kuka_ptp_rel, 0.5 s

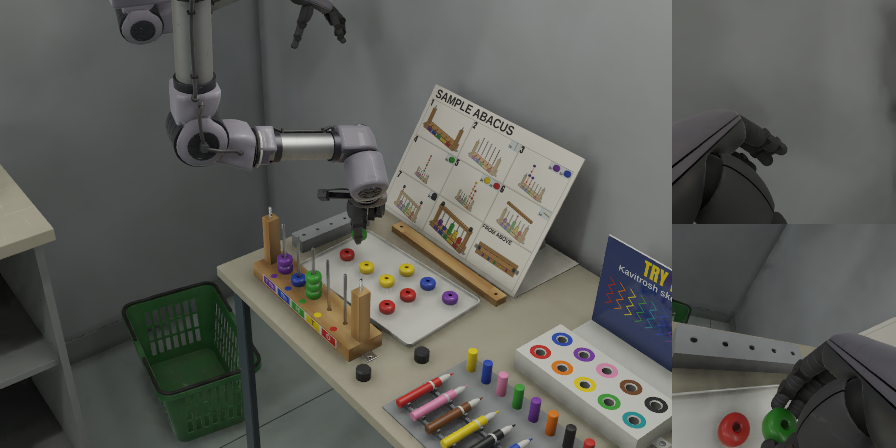R joints -9 -3 89 34 -68 -78, 332 -152 70, 0 0 -100, 38 92 0, 25, tips 15 27 124, 22 67 125, 5 67 125, -11 40 59, -27 38 54. L joints -10 19 121 13 -73 10, 425 338 290, 0 0 -100, -100 0 0, 96, tips 15 12 123, 26 -105 124, 5 -106 125, -16 -106 122, -40 -102 103. Torso joints 708. Base. Camera -230 -1516 1073, 29 78 -55, 93 -35 0

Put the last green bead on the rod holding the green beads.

R: PTP_REL {A1 -17.02, A2 12.65, A3 22.15, A4 7.77, A5 2.37, A6 12.83}
R: GRIP(10.3)
R: SET_ring({ring_x -0.1, ring_y 1.4, ring_z -2.7})
R: SET_little({little_x -0.1, little_y 1.4, little_z -2.9})
